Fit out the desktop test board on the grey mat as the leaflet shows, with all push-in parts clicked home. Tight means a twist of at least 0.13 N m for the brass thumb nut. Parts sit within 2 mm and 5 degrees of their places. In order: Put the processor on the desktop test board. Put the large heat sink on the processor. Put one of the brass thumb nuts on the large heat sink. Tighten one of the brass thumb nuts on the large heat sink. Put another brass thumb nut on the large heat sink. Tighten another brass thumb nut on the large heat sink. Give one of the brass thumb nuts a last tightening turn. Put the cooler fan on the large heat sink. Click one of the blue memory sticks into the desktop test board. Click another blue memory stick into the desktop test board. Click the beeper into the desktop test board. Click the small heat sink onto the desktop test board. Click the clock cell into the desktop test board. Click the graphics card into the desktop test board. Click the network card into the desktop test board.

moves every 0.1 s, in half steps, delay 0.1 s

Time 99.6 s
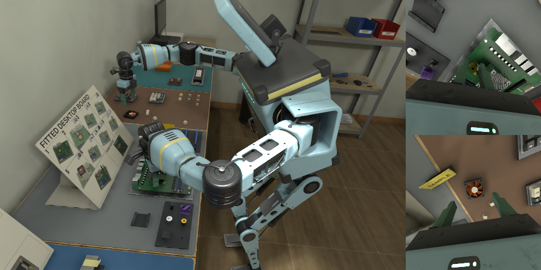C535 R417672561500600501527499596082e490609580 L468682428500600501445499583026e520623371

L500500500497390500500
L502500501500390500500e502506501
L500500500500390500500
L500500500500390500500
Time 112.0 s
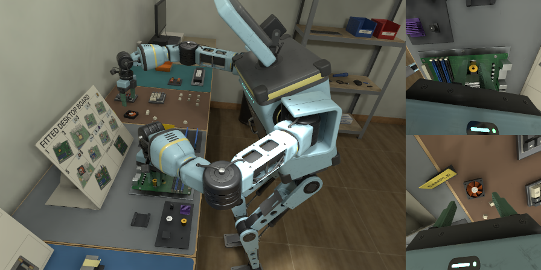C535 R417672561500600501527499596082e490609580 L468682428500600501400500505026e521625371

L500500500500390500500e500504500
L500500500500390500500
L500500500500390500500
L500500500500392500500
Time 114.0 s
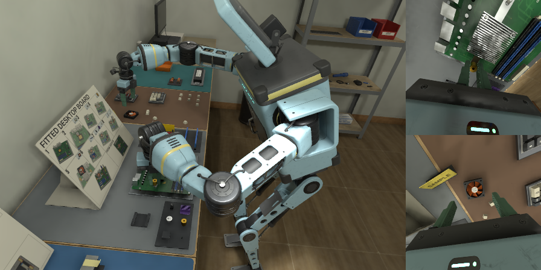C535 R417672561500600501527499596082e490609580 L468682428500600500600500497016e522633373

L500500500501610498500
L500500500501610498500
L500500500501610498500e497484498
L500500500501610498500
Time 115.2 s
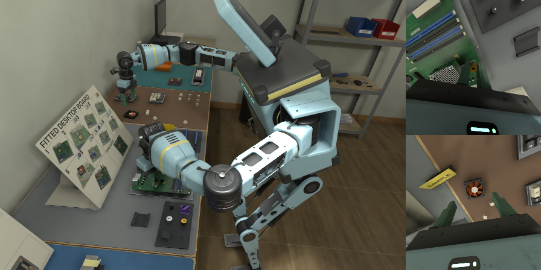C535 R417672561500600501527499596082e490609580 L468682428500600500413500450016e521626371

L499500502501610498500
L499500502501610498500
L499500502501610498500e497488500
L499500502501608498500
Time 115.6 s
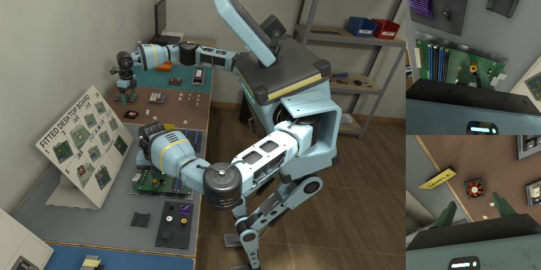C535 R417672561500600501527499596082e490609580 L468682428500600500402500520016e520624371

L499500502501610498500
L499500502501610498500
L500500503501610498500e497490500
L500500503501610498500
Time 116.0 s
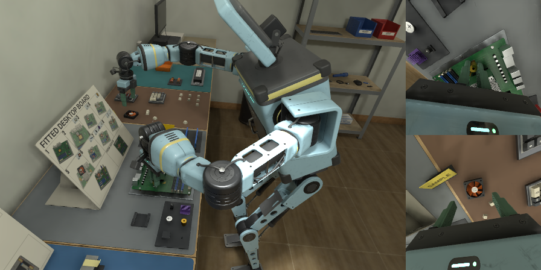C535 R417672561500600501527499596082e490609580 L468682428499600500449499586016e520622371

L500500500501608498500
L500500500500610497500
L500500500500610497500e498490503
L500500500501602498500
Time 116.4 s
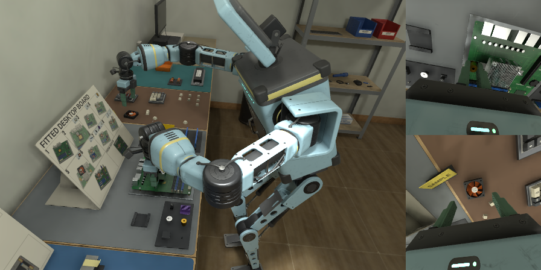C535 R417672561500600501527499596082e490609580 L468682428500600501528499596016e520621371

L500500500501564498500
L500500500501524498500
hold
hold
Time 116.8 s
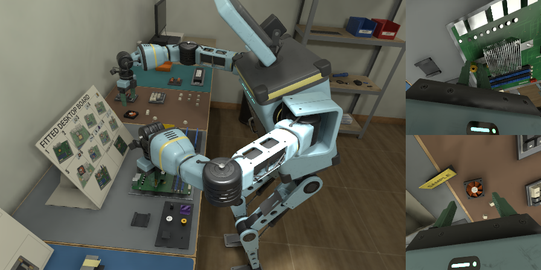C535 R417672561500600501527499596082e490609580 L468682428500600501563499578016e520621371

L500500500500500500511
hold
hold
hold
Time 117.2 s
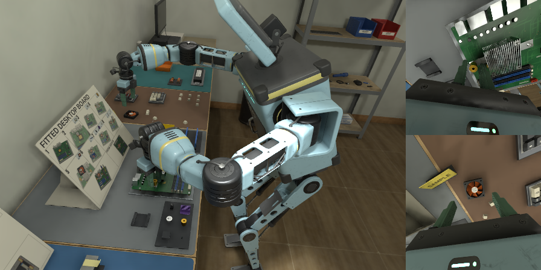C535 R417672561500600501527499596082e490609580 L468682428500600501563500578027e520621371

hold
hold
L500472500
L501444498500498500500
L505422494500486500500
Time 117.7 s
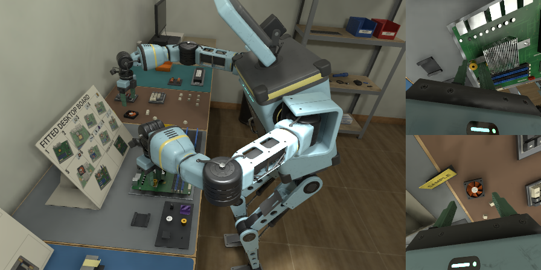C535 R416672561500600501527499596082e490609580 L468674427500600501561500579027e520618370

L514420485498468499500e509460485
L523440470498438499500e522468471
L533472454500412500503e535484461
L539494446500400500500e547496453
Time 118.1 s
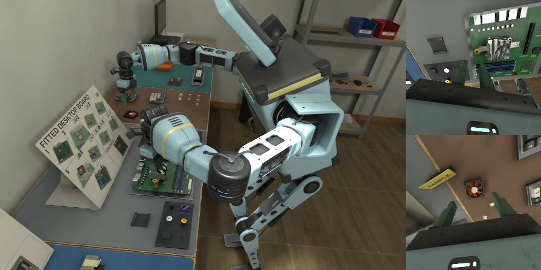C535 R416672561500600500527499596082e490609580 L474663420500600501514499599030e525612364

L537504448500398500500e546502457
L537514448498396499500e546508460
L537518448498396499500e546508463
L537522448500394500500e551508463
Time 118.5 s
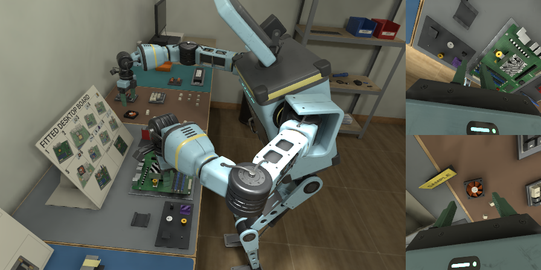C535 R416672561500600500527499596082e490609580 L481666410500600500448500585030e536613355

L539526449500396500503e555510464
L539530449500398500500e554508469
L537534448498396499504
L536536450497398500500
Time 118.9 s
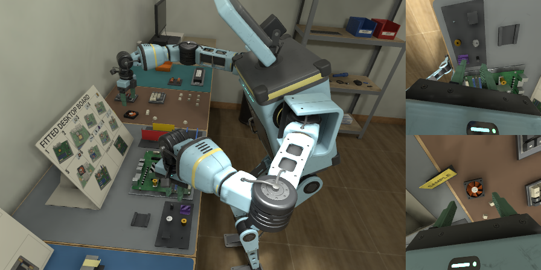C535 R417672561500600500527499596082e490609580 L490672399500600501403500524034e548615348

L535538451499402502500
L529540462500424500500
L520536475500448500500
L509522489500474500500
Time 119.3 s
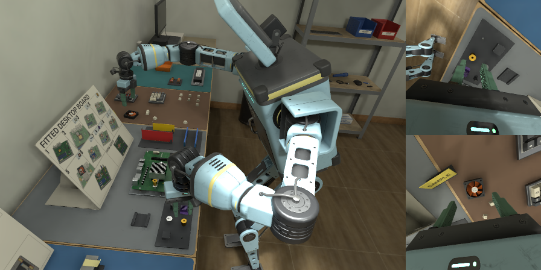C535 R417672561500600501527499596082e490609580 L496681391500600500406500467034e558618345

hold
hold
hold
L499512502
L499526502498500499500
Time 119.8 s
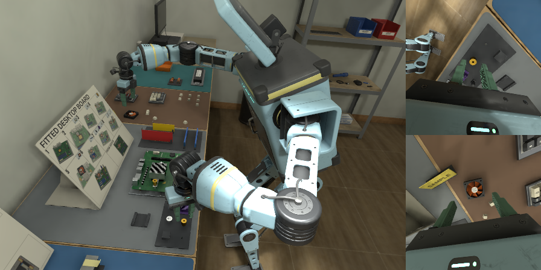C535 R417672561500600501527499596082e490609580 L496682390500600500407500464034e558618345

L500532503
L502530501
L500520500e497500500
L500510500
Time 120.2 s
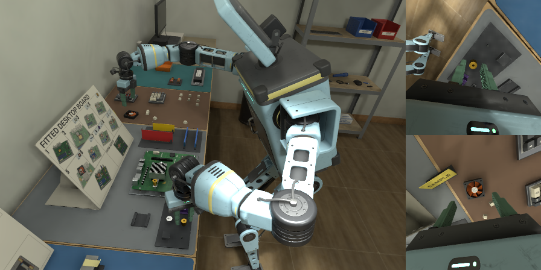C535 R416672561500600501527499596082e490609580 L497688391501600500407500464034e557620345

hold
hold
L500500500500500500467
hold
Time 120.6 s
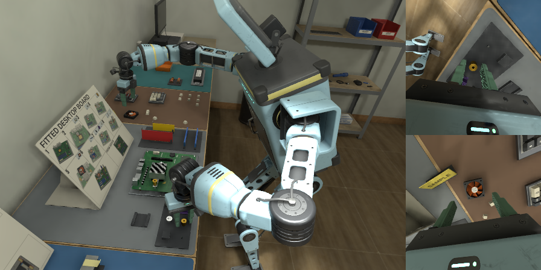C535 R417672561500600501527499596082e490609580 L496689391500600500407500464034e557620345

hold
hold
hold
hold
L500476500
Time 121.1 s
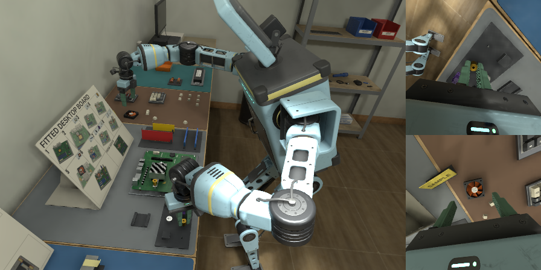C535 R417672561500600501527499596082e490609580 L496689391500600500407500464016e557620345

L499448502500498500500
L495426514500482500500
L488418531500464500500
L481428554500440500500
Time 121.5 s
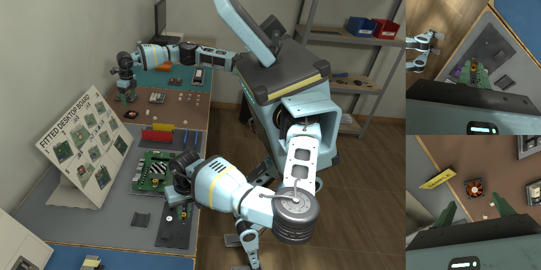C535 R417672561500600501527499596082e490609580 L496677393500600500411500455016e555616345

L475442569500422500500e438482528
L470456575500414500500e430484535
L470466575499412502500e432488539
L471476576499410502500e430494545
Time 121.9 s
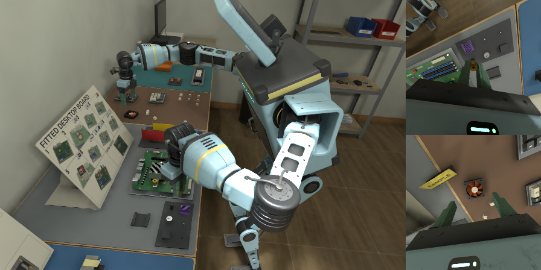C535 R417672561500600501527499596082e490609580 L490665407501600500450500413016e540613352

L470476575500410503500e436492547
L473484575502412501500e439494549
L471484576502412501500e443492552
L473492575500412500500e445496556
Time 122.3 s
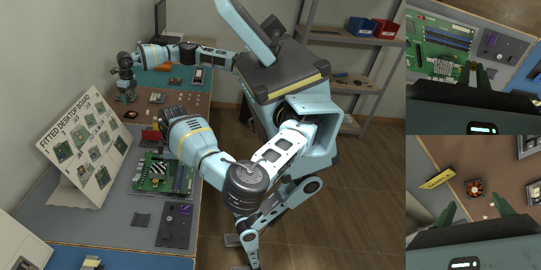C535 R416672561500600501527499596082e490609580 L483660424500600500515500401016e526612363

L470492575500412503500e448494558
L470500575500410503500e451498561
L473504575502410501500e454502563
L471510574502412501500e460504562
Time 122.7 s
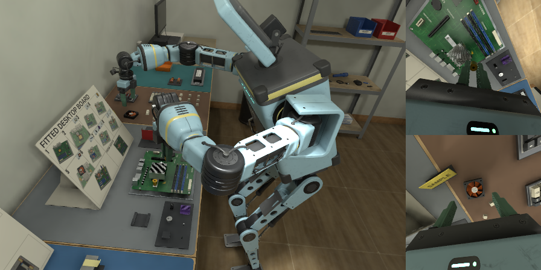C535 R417672561500600501527499596082e490609580 L476660441500600500573500432016e515611376

L472524572502414501500e463510565
L476544565500426500500
L481560548499444502500
L490564525500468503500
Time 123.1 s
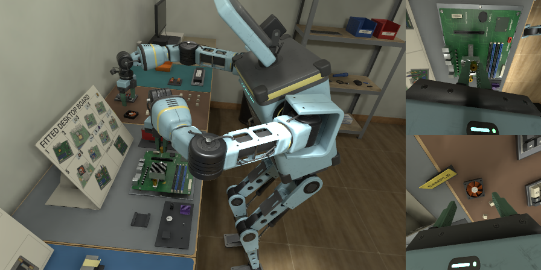C535 R416672561500600501527499596082e490609580 L470669456500600500599500488016e508615389

L498554506502488501500
L500530500
hold
L500500500
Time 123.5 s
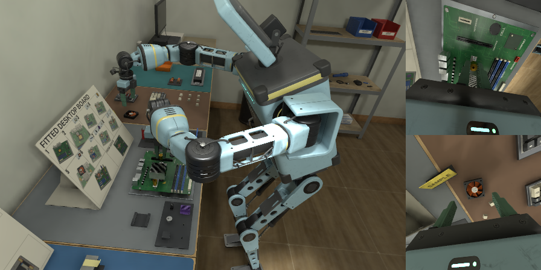C535 R417672561500600501527499596082e490609580 L470676457500600501600500494016e508620390

hold
L501502498
L500510500
L502520501500502500500
L502524501
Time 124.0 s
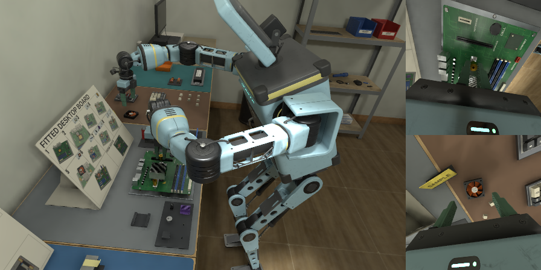C535 R417672561500600501527499596082e490609580 L470677457500600501600500494016e508621390

L502524501
L500514500
hold
hold
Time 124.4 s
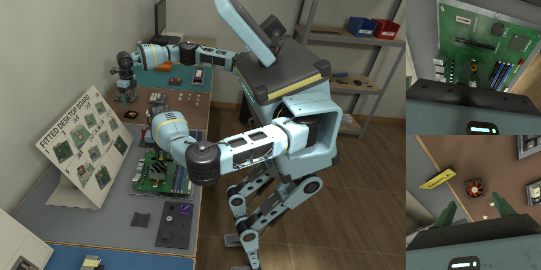C535 R417672561500600501527499596082e490609580 L470681457500600501600500493016e508622390

L500504500500544500500e499492502
L500504500500588500500
L500504500500604500500
L500504500498606499500e497492500
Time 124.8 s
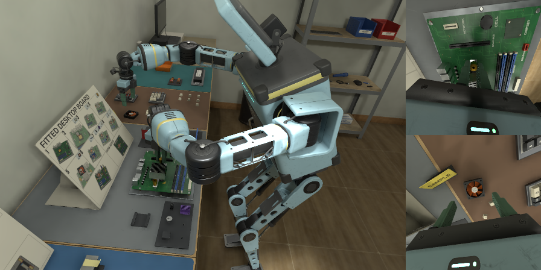C535 R417672561500600501527499596082e490609580 L470681457500600501584501445016e508621390

L502504501498606499500
L502504501500606500500
L503504500500608500500e500492500
L501504498498606499500
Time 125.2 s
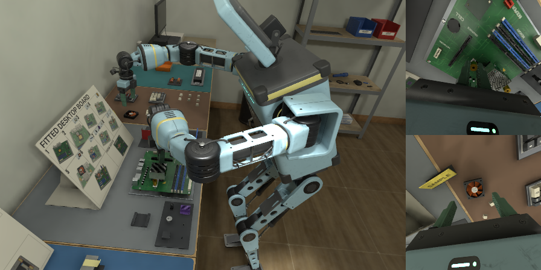C535 R417672561500600501527499596082e490609580 L470681458500600501520501402016e508619390

L501504498498606499500
L501504498500606500500e499496502
L501504498498608499500
L501504498498606499500
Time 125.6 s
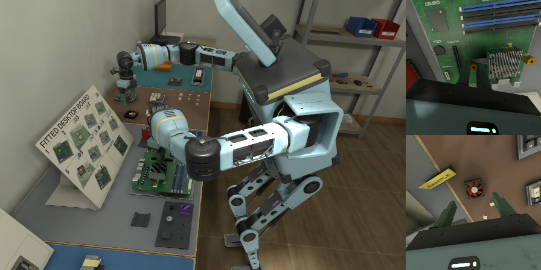C535 R417672561500600500527499596082e490609580 L470681458500600501444501417016e508618390

L501504498498606499500e499496502
L501504498498606499500
L500504497498606499500e499494502
L500504497498606499500
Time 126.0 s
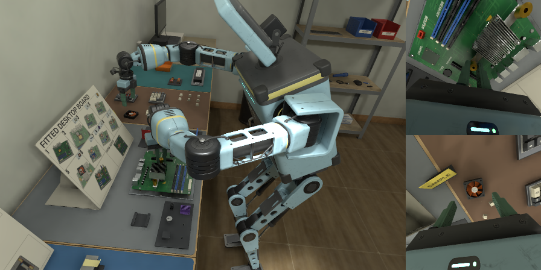C535 R417672561500600501527499596082e490609580 L470681458500600501402500482016e508617390

L500504497500606500500e499494502
L500504497500604500500
L500504497498604499500
L500504497498606499500e499494502
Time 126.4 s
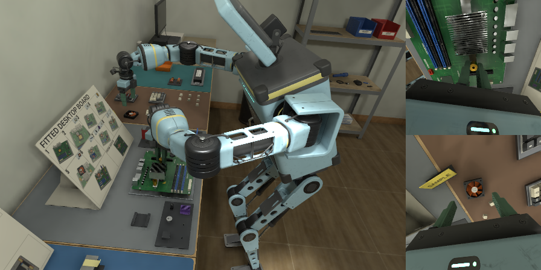C535 R417672561500600501527499596082e490609580 L470681458500600501418499557016e508616390

L500504497500608500500
L500504497500608500500
L497504498500606500500e499496502
L498504499500606500500
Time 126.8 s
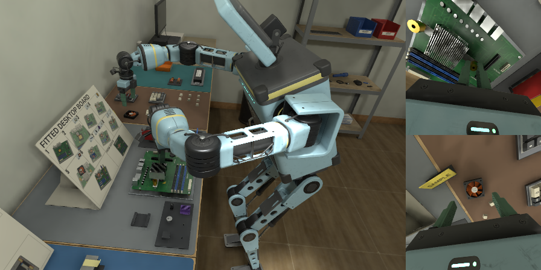C535 R417672561500600501527499596082e490609580 L470681458500600501483499599016e508615390

L498504499500606500500
L498504499500606500500e499496502
L498504499500606500500
L498504499500598500500
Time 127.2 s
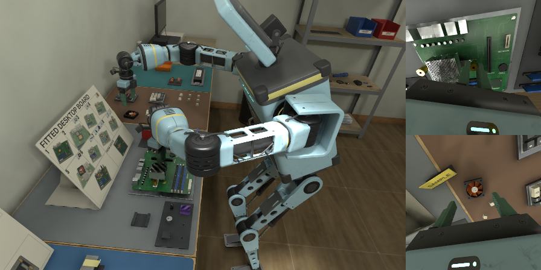C535 R417672561500600501527499596082e490609580 L470681458500600501558499582016e508614390

L498504499500564500500
hold
hold
hold
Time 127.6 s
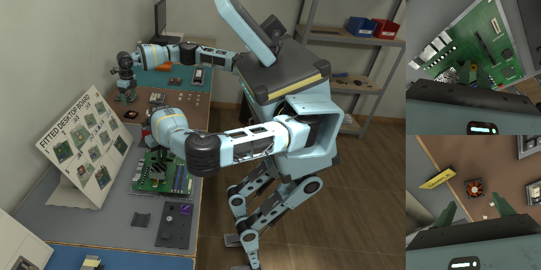C535 R417672561500600501527499596082e490609580 L470681458500600501578499562016e508615390

L497504500500454500510e499498502
L497504500500408500500
L500504500500392500500
L501500498499392502500e500500500
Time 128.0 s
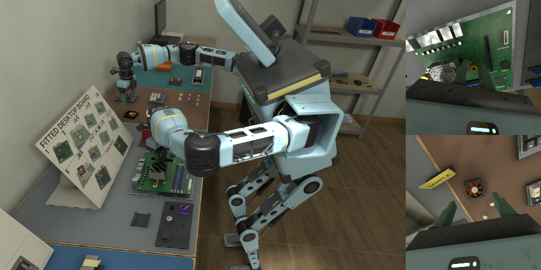C535 R416672561500600501527499596082e490609580 L470682458500600501535499594026e508615390

L500498500499390502500
L500498503500392500500
L502502501500390500500e500502500
L500500500500390500500
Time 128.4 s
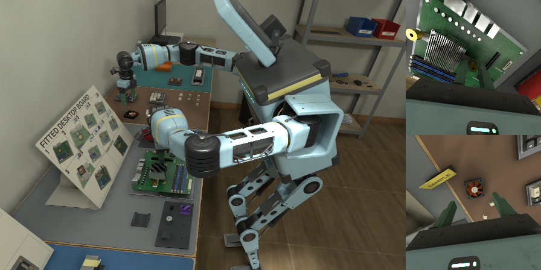C535 R417672561500600501527499596082e490609580 L470682458500600501455499589026e507616390

L500498500500390500500
L500500500500390500500e501502498
L500502500500392500500
L500500500500392500500
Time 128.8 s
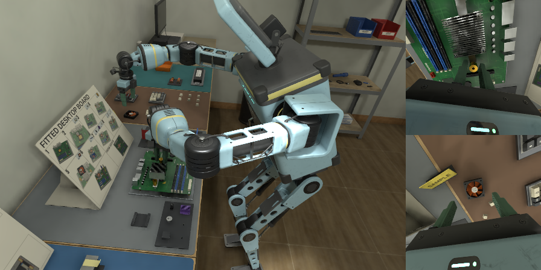C535 R417672561500600501527499596082e490609580 L470682458500600501404500527026e508616390

L500500500500392500500
L500500500499390502500e501502498
L500500500499390502500
L500500500500390500500e500502500
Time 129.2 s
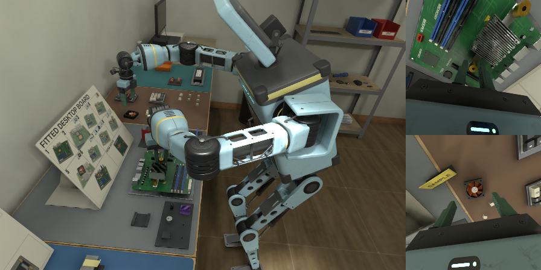C535 R417672561500600501527499596082e490609580 L470681458499600500415500448026e508618390

L500502500500392500500
L498500499500392500500
L500500500500390500500e501504498
L501500498500390500500
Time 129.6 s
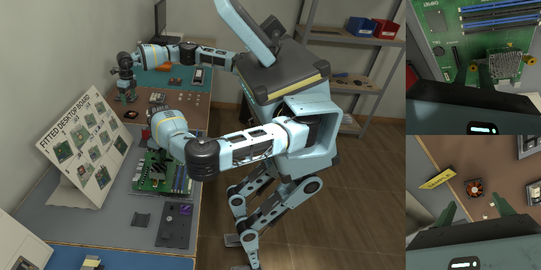C535 R417672561500600501527499596082e490609580 L470682457500600501480501402026e508619390

L500500500500390500500
L500500500500390500500e502504497
L500500500499390502500
L500500500499390502500
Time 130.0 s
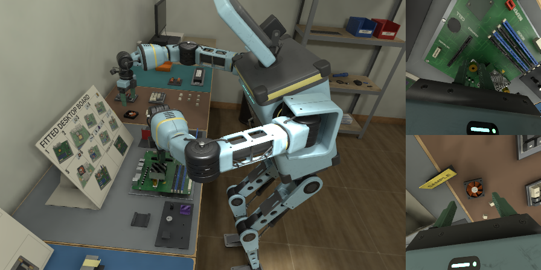C535 R416672561500600501527499596082e490609580 L470681457500600501559500419026e508620390

L502502501502390501500
L500500500502392501500e501504498
L500500500500392500500
L500500500500406500475
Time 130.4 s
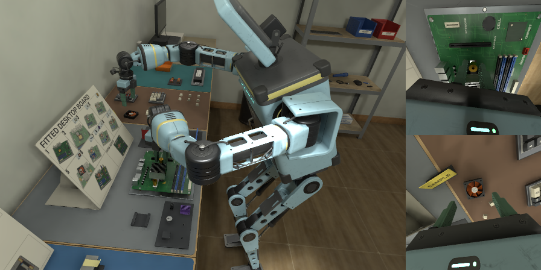C535 R417672561500600501527499596082e490609580 L470681458500600501599500488026e508622390

L500502500500482500500
L500500500500564500500e498492503
L500500500500602500500
L500500500500610500500
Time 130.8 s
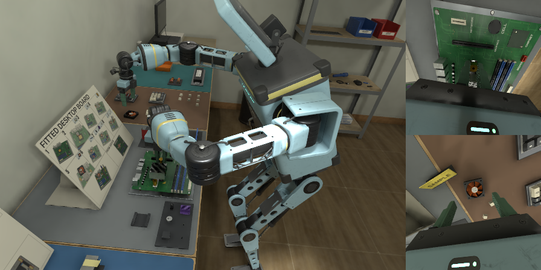C535 R416672561500600501527499596082e490609580 L470682458500600501589501454016e508622390

L500500500500610500500e497488500
L500500500500610500500
L500500500500610500500
L500500500500610500500e499492502
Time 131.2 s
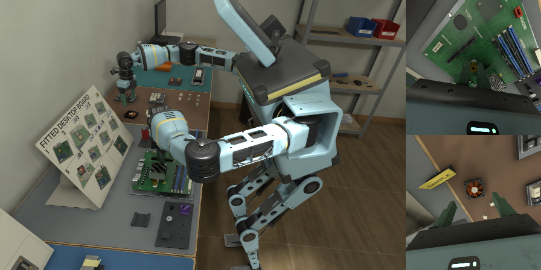C535 R417672561500600501527499596082e490609580 L470682458500600501536501407016e508620390

L501500498500610500500
L501500498500608500500
L501500498498610499500e499492502
L501500498498610499500
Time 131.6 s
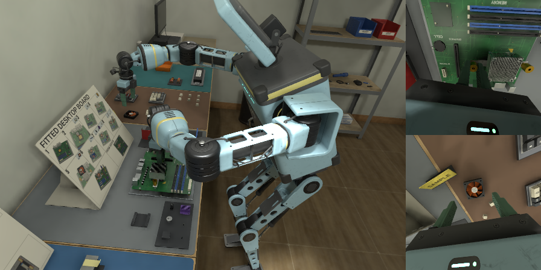C535 R416672561500600501527499596082e490609580 L470682458500600501447501416016e508619390

L501500498498610499500
L501500498498610499500e499492502
L501500498498608499500
L500500497498608499500
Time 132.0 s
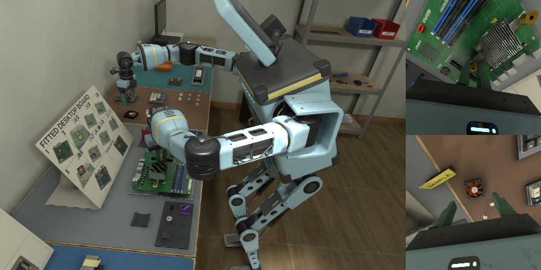C535 R416672561500600500527499596082e490609580 L470682458500600501404500472016e508617390

L500500497498610499500e499492502
L500500497498610499500
L500500497498610499500
L500500497498610499500e499492502
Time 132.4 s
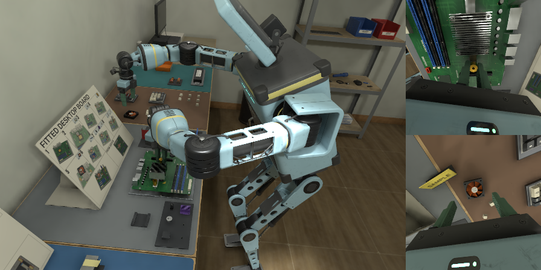C535 R417672561500600501527499596082e490609580 L470682458500600501414499552016e508617390

L500500497498610499500
L500500497498608499500
L498500499498610499500e499494502
L498500499500610500500
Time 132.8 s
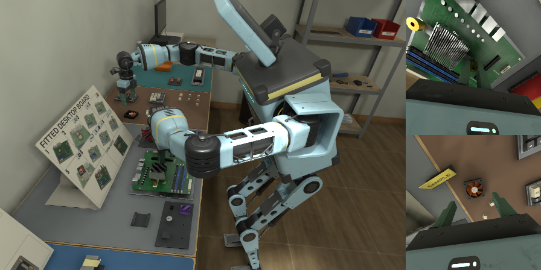C535 R417672561500600501527499596082e490609580 L470682458500600501480499598016e508616390

L498500499500610500500
L498500499500608500500e499492502
L498500499500610500500
L498500499500604500500
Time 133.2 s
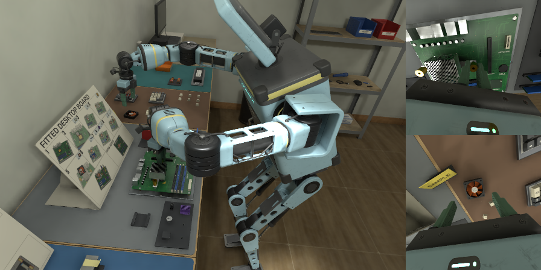C535 R417672561500600501527499596082e490609580 L470682458500600501559499581016e508615390

L498500499500564500500
L498500499500522500500
hold
hold
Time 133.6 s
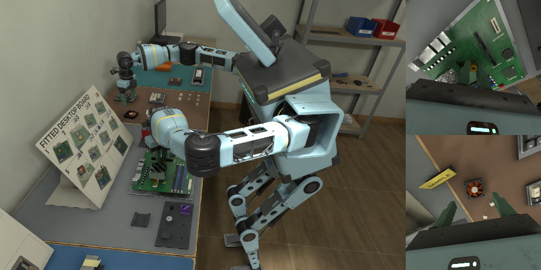C535 R417672561500600501527499596082e490609580 L470682458500600501579499561016e508615390

L498500499500454500510
L500500500500408500500e499496502
L500500500500390500500
L500498500500388500500
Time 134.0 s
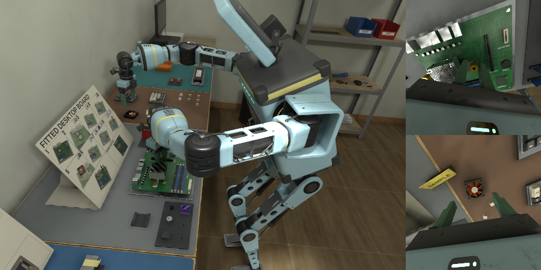C535 R416672561500600501527499596082e490609580 L470682457500600501537499593026e507615390

L500500500500390500500
L500500500500390500500e500500500
L500500500500390500500
L500500503500392500500
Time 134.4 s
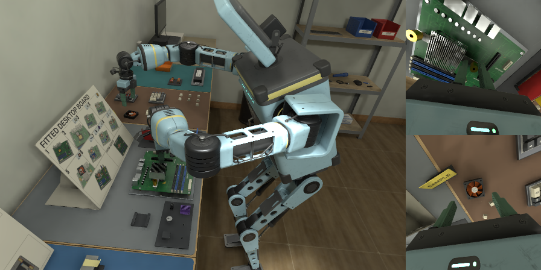C535 R417672561500600501527499596082e490609580 L470682457500600501456499590026e508616390

L502500501500390500500e500502500
L500500500500390500500
L500500500500390500500
L500500500500390500500e499504504
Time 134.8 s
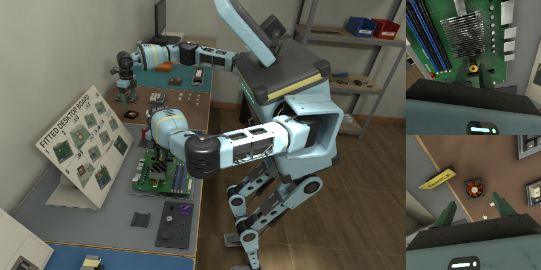C535 R417672561500600501527499596082e490609580 L470682458500600501404499529026e508617390

L500500500498390499500
L500500500500392500500
L500502500500390500500e500504500
L500500500500390500500
